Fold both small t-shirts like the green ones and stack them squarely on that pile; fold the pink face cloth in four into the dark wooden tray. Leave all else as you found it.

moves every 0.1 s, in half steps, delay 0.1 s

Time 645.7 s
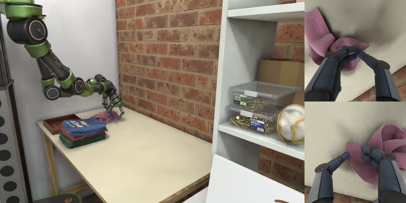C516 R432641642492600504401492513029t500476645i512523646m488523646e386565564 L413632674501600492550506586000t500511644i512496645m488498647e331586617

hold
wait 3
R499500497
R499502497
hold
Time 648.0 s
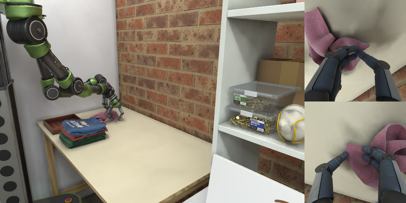C516 R432643642498600504401498513032t500475646i512524647m488524646e384565564 L413632674501600492550506586000t500511644i512496645m488498647e331586617

hold
Rt500504500i500496500m500497500
R497504497t500505500i500495500m500496500
R495504496t500506500m500496500
R492504497t500506500i500495500m500496500
R492504497t500506500i500496500m500496500
R492504497t500506500i500496500m500496500
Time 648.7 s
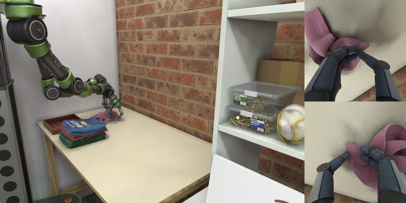C516 R432643642498600504401498513022t500480646i512519646m488520646e384565564 L413632674501600492550506586000t500511644i512496645m488498647e331586617

R492504497t500505499i500496500m500496500
R492504497t500505500i500496501m500496501
R492502497t500505500i500496500m500496500
R492504497i500496500m500495500
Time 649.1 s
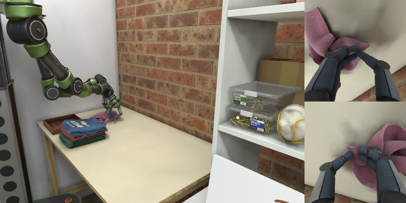C516 R431643642498600504401498513012t500486645i512515646m488515646e383566564 L413632674501600492550506586000t500511644i512496645m488498647e331586617

R492504497t500505500i500495500m500495500
R492504497t500505500m500495500
R492504497t500506500i500496501m500495500
Rt500501499i500495500m500494499
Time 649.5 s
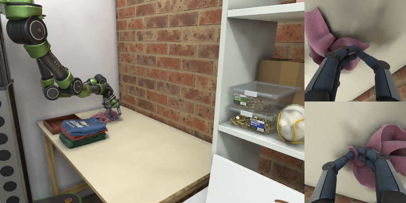C516 R430643642498600504401498513005t500489646i512511646m488512647e383566564 L413632674501600492550506586000t500511644i512496645m488498647e331586617

Ri500495500m500493500
Ri500494499m500493499
R497504497i500499500m500493499
Rt500510497i500495498m500493497
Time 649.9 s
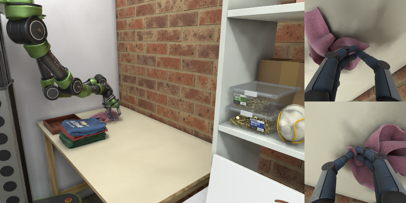C516 R429643642498600504401498513004t500487647i512508647m488509648e383566564 L413632674501600492550506586000t500511644i512496645m488498647e331586617

Rt500522489i500486493m500485492
Rt500532481i500477487m500476486
Rt500533479i500475486m500474485
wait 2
R500492494501496503500 L498496499
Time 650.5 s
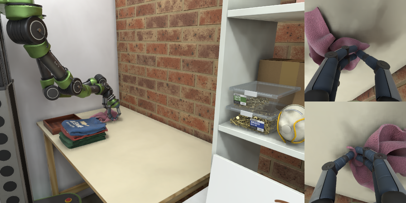C516 R429643642498600504401498513001t500489645i512507646m488508647e383566564 L413632674501600492550506586000t500511644i512496645m488498647e331586617

R503480492503492503500 L496492499501500498500
R504468489503486503500 L496486500
R504458489503482503500 L494480500
R507450486502478501500 L493470502502502501500
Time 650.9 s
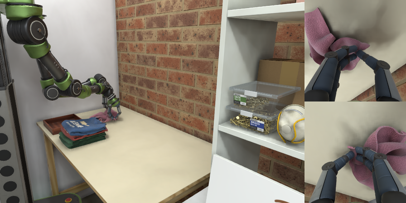C516 R429640642497600505400496508001t500489645i512507646m488508647e382568561 L413631674502600492550506586000t500511644i512496645m488498647e331586617

R510446484501476498500 L493462502502504501500
R513440483499472497500 L493454502502504501500
R513438481499470497500 L493450502502506501500
R513434481499470497500 L491448501504506501500
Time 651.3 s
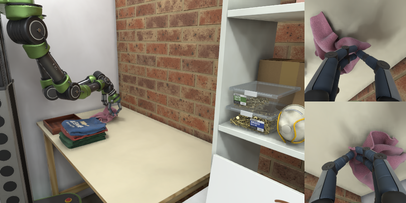C516 R431631639496600505400497494001t500490645i512507646m488508647e382571557 L412625675501600493551505586000t500511644i512496645m488498647e331586617

R513434481499472497500 L491448501t500472483
R512434485499474497500 L491450501504504501500
R511436487499476497500 L491454501502504501500
R509444488501478498500 L491460501502504501500
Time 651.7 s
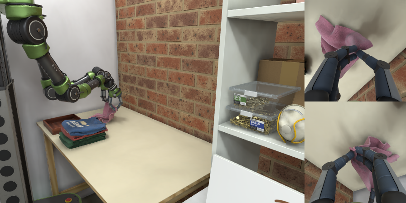C516 R433621637497600504402498478001t500490645i512507646m488508647e382573553 L410617676500600495554504584000t500511644i512496645m488498647e331586618

R509450488501482498500 L492464499
R506456489501484498500 L492468499503502499500
R506460489498488499500 L494472498
R503472492498492499500 L494480498
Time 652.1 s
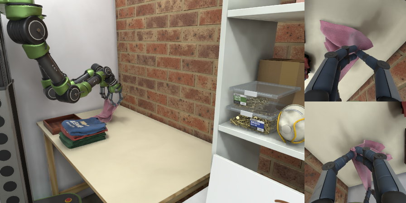C516 R435614636498600503405499469001t500490645i512507646m488508647e382574552 L409612676500600495555504583000t500511644i512496645m488498647e332586618

L496488499
R500494496500498500500
L498498499
hold
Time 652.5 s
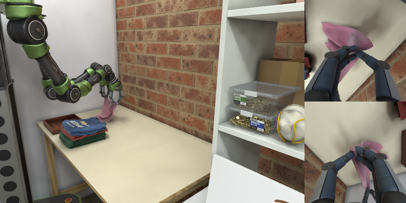C516 R435610635498600503406499466001t500490645i512507646m488508647e383574552 L409610676501600496555503583000t500511644i512496645m488498647e332586618

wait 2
R499484497499498497500 L498484495502502501500
R499468497499494497500 L496468492504502501500
R500448496497492497500 L496450488506502502500
R500436496497490497500 L497438486508502503500
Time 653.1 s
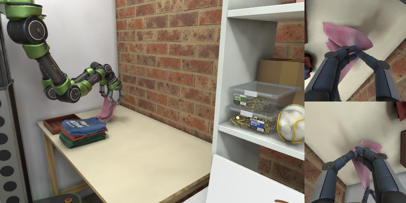C516 R435608635498600502407499464001t500490645i512507646m488508647e383573552 L409608676501600496556503583000t500511644i512496645m488498647e333586619

R500424494497490497500 L495426483506502502500
R500416494499488497500 L496418482504504501500
R503410492498490499500 L496414482
R503410491498490499500 L496412482
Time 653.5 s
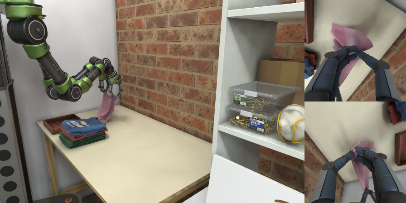C516 R435597635500600501409500459001t500490645i512507646m488508647e384572554 L408597674500600500557500582000t500511644i512496645m488498647e335585620

R503416491500492500500 L496416482500502500500
R503424491500492500500 L496422482500502500500
R504434489 L495432483
R504442489500496500500 L497442486
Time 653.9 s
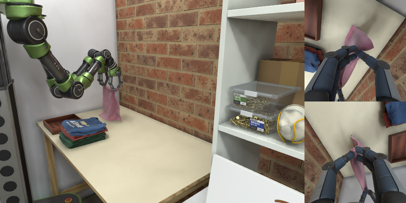C516 R436585634500600500411500455001t500490645i512507646m488508647e386569558 L408585671500600500558500581000t500511644i512496645m488498647e341584623

R503462492 L497462490
hold
hold
R497496497 L499496497
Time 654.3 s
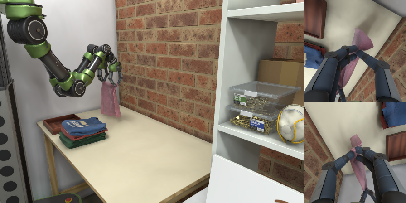C516 R437576633500600500412500453001t500490645i512507646m488508647e388567560 L408576670500600500558500581000t500511644i512496645m488498647e346583625

hold
hold
hold
hold
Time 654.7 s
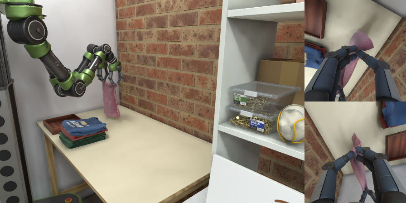C516 R437576633500600500412500453001t500490645i512507646m488508647e388567560 L408576670500600500558500581000t500511644i512496645m488498647e346583625

R500498496
hold
hold
hold
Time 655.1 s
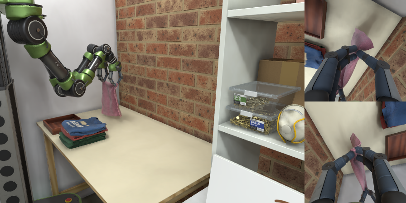C516 R437576633500600500412500453001t500490645i512507646m488508647e388567560 L408576670500600500558500581000t500511644i512496645m488498647e346583625

hold
hold
hold
hold
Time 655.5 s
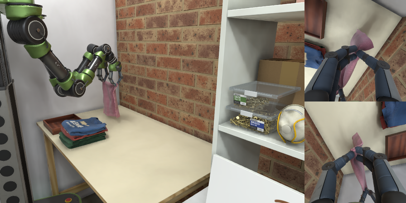C516 R437576633500600500412500453001t500490645i512507646m488508647e388567560 L408576670500600500558500581000t500511644i512496645m488498647e346583625

hold
hold
hold
hold
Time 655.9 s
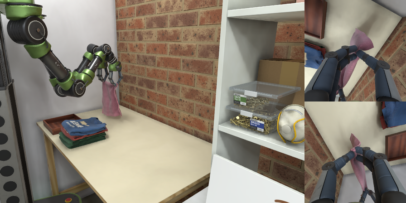C516 R437576633500600500412500453001t500490645i512507646m488508647e388567560 L408576670500600500558500581000t500511644i512496645m488498647e346583625

hold
hold
hold
hold
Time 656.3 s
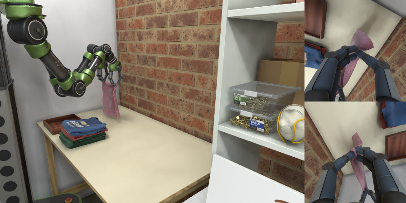C516 R437576633500600500412500453001t500490645i512507646m488508647e388567560 L408576670500600500558500581000t500511644i512496645m488498647e346583625

hold
hold
hold
hold
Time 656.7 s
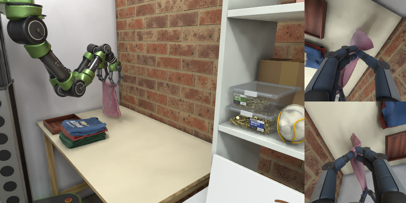C516 R437576633500600500412500453001t500490645i512507646m488508647e388567560 L408576670500600500558500581000t500511644i512496645m488498647e346583625

hold
hold
hold
hold
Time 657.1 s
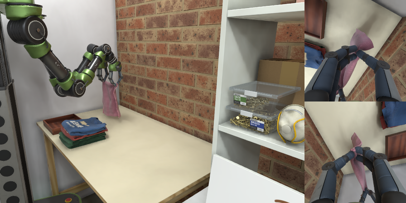C516 R437576633500600500412500453001t500490645i512507646m488508647e388567560 L408576670500600500558500581000t500511644i512496645m488498647e346583625

hold
hold
hold
hold
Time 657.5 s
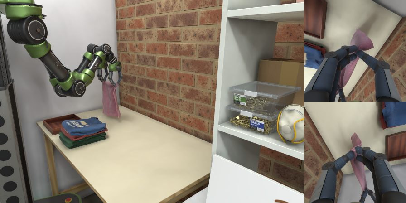C516 R437576633500600500412500453001t500490645i512507646m488508647e388567560 L408576670500600500558500581000t500511644i512496645m488498647e346583625

hold
hold
hold
hold
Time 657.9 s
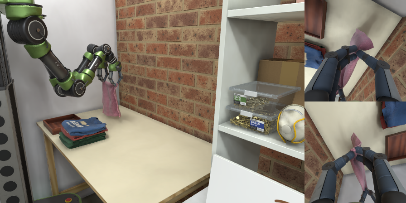C516 R437576633500600500412500453001t500490645i512507646m488508647e388567560 L408576670500600500558500581000t500511644i512496645m488498647e346583625

hold
hold
hold
hold
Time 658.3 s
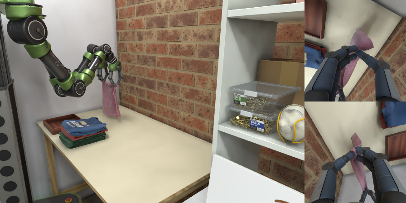C516 R437576633500600500412500453001t500490645i512507646m488508647e388567560 L408576670500600500558500581000t500511644i512496645m488498647e346583625

hold
hold
hold
hold
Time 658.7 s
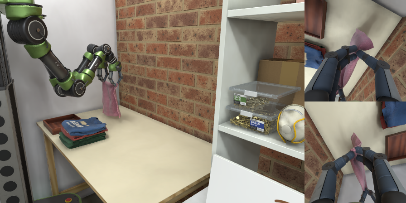C516 R437576633500600500412500453001t500490645i512507646m488508647e388567560 L408576670500600500558500581000t500511644i512496645m488498647e346583625

hold
hold
hold
hold
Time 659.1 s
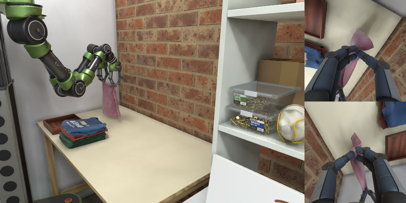C516 R437576633500600500412500453001t500490645i512507646m488508647e388567560 L408576670500600500558500581000t500511644i512496645m488498647e346583625

hold
B500499498
B502495486
B505489469
B508483453
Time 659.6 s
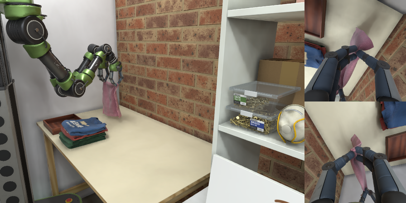C516 R439576629501600500410500456001t500490645i512507646m488508647e389567558 L411576667500600500561500579000t500511644i512496645m488498647e348583624

B510480445
B510480445
B508483453
B505489469
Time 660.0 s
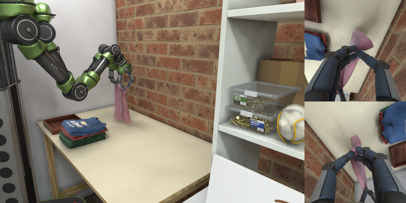C516 R456576605500600500405500469001t500490645i512507646m488508647e395567541 L434576646499600500571500570000t500511644i512496645m488498647e365582613

B501496487
hold
hold
hold
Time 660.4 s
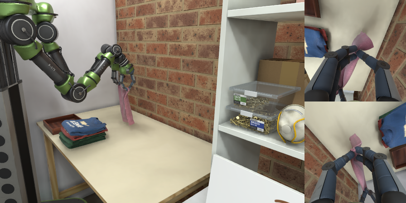C516 R460576595500600500403500474001t500490645i512507646m488508647e396567535 L440576638500600500575500566000t500511644i512496645m488498647e370583609

hold
hold
hold
hold
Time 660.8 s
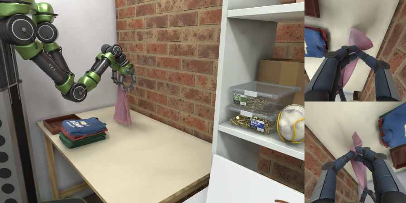C516 R461576595500600500403500474001t500490645i512507646m488508647e396567535 L441576638499600500575500566000t500511644i512496645m488498647e370583609

hold
hold
hold
hold
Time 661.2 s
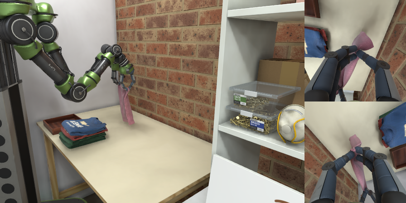C516 R460576596500600500403500474001t500490645i512507646m488508647e396567535 L440576638500600500575500566000t500511644i512496645m488498647e370583609

hold
hold
hold
hold
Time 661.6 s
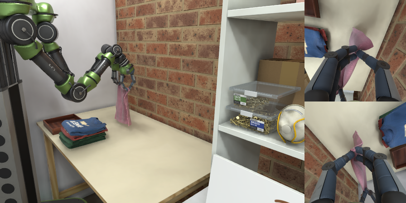C516 R460576596500600500403500474001t500490645i512507646m488508647e396567535 L440576638500600500575500566000t500511644i512496645m488498647e370583609

hold
hold
R502496482500502500500 L506496483500502500500
R506496466 L512492468500504500500
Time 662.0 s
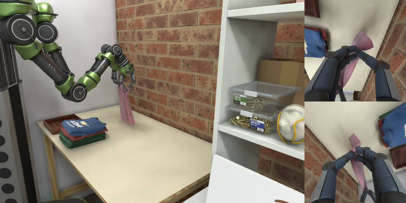C516 R460576596500600500403500474001t500490645i512507646m488508647e396567535 L440576638500600500575500566000t500511644i512496645m488498647e370583609

R509494452500504500500 L519490454500506500500
R512494445500506500500 L524488447500506500500
R512492438500508500500 L527488444500508500500
R513492435500508500500 L528486440500508500500
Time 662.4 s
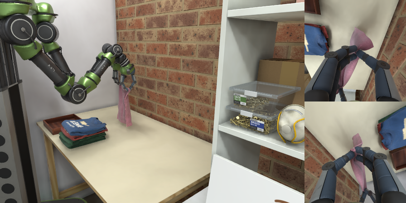C516 R462575589500600500403500476001t500490645i512507646m488508647e397569533 L444575631499600500577500564000t500511644i512496645m488498647e372582607

R513492430500510500500 L532484435500512500500
R513490424500512500500 L536482430501514498500
R511490417500514500500 L540482425500516500500
R511490412500516500500 L544482420500518500500
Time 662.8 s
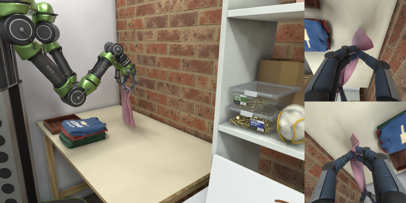C516 R465574577500600500402500482001t500490645i512507646m488508647e397571528 L450573621500600500581500558000t500511644i512496645m488498647e377581605

R510492408498520499500 L549486418498520499500
R512494404498522499500 L553492415498522499500
R510496403498522499500 L553496413499524497500
R510498403500522500500 L556496412501526498500
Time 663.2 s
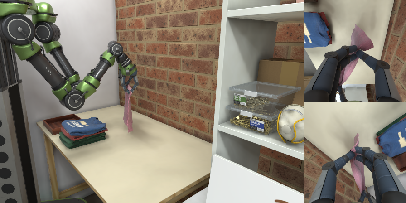C516 R467573563500600500400500493000t500490645i512507646m488508647e397573522 L458571608499600500587501549000t500511644i512496645m488499646e383578601

R507500407500524500500 L557498410501526498500
R506498408500524500500 L556498412500528500500
R504498414500524500500 L553498413498526499500
R504498419498524499500 L551498419498526499500
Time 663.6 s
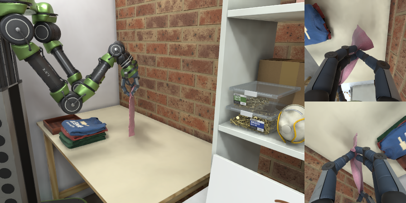C516 R468573549500600500400500504000t500490645i512507646m488508647e397576515 L466571596500600501593500537000t500511644i512496645m488499646e388575595

R504500427498522499500 L548498422499524497500
R501500432498520499500 L546498427499524497500
R501498439500520500500 L542498432501522498500
R501498445499518502500 L538498437500522500500
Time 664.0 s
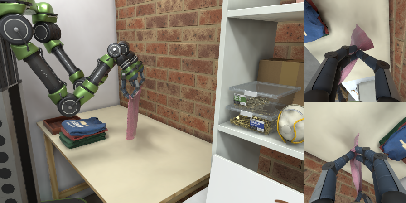C516 R469573535501600500402501518000t500490645i512507646m488508647e396577511 L476571581500600500598500522000t500510644i512496645m488499646e394571591

R502498449499518502500 L535498445500520500500
R499498455498516499500 L532498448498518499500
R500498460498516499500 L531498452499516497500
R499498463498514499500 L525498456499514497500
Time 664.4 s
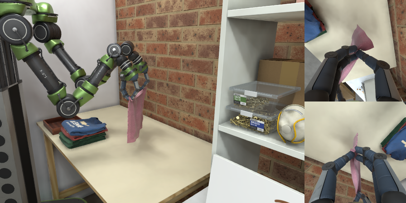C516 R470573527500600500404500528000t500490645i512507646m488508647e396578508 L482571572500600500599500511000t500510644i512496645m488499646e398568587

R499498474 L516498469
L508498484500506500500
R498498495500502500500
hold
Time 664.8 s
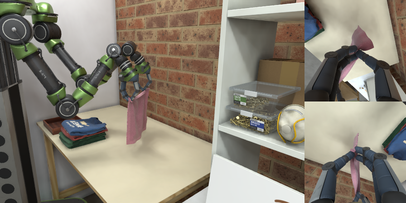C516 R470573523500600499405500532000t500490645i512507646m488508647e396578506 L485571567500600500600500506000t500510643i512496645m488500646e400566585

R497498501
hold
hold
hold
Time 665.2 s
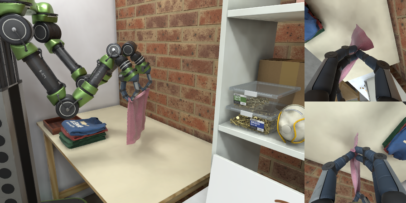C516 R470573523500600500405500533000t500490645i512507646m488508647e396578506 L485571567500600500600500505000t500510643i512496645m488500646e400566584

R497498503 L497498503
hold
hold
hold
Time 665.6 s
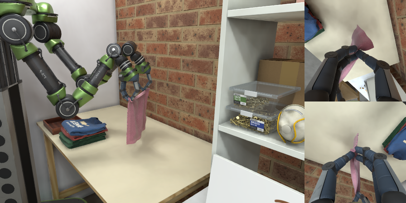C516 R470573523500600500405500533000t500490645i512507646m488508647e396578506 L485571567500600500600500505000t500510643i512496645m488500646e400566585

R497500501
hold
L497498501
hold
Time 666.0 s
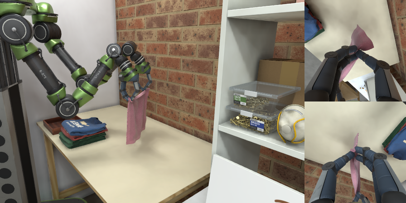C516 R470573523500600500405500533000t500490645i512507646m488508647e396578507 L485571567500600500600500505000t500510643i512496645m488500646e400566585

hold
hold
hold
hold
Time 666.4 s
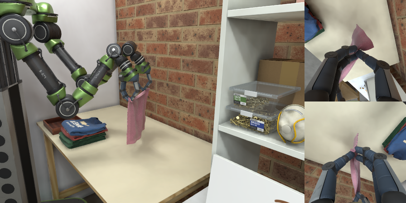C516 R470573523500600500405500533000t500490645i512507646m488508647e396578506 L485571567500600500600500505000t500510643i512496645m488500646e400566585

hold
hold
hold
hold
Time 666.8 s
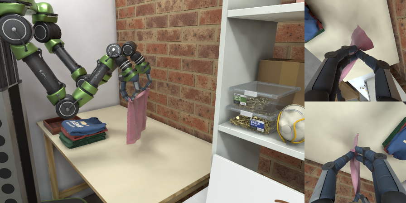C516 R470573523500600500405500533000t500490645i512507646m488508647e396578506 L485571567500600500600500505000t500510643i512496645m488500646e400566585

hold
hold
hold
hold
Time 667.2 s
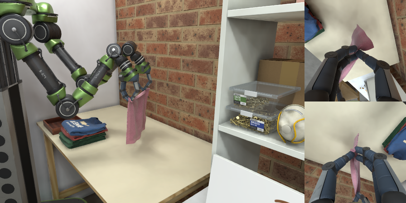C516 R470573523500600500405500533000t500490645i512507646m488508647e396578506 L485571567500600500600500505000t500510643i512496645m488500646e400566585

hold
hold
hold
hold
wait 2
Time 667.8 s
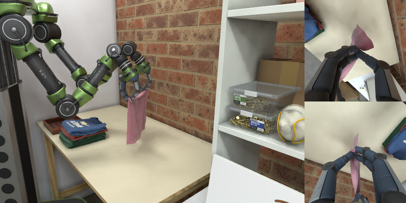C516 R470573523500600500405500533000t500490645i512507646m488508647e396578506 L485571567500600500600500505000t500510643i512496645m488500646e400566585

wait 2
R515498495 L512500496
R529500490 L529500491
R539502487 L539502487
R540504485503500499500 L539504487
R534506489 L532508488
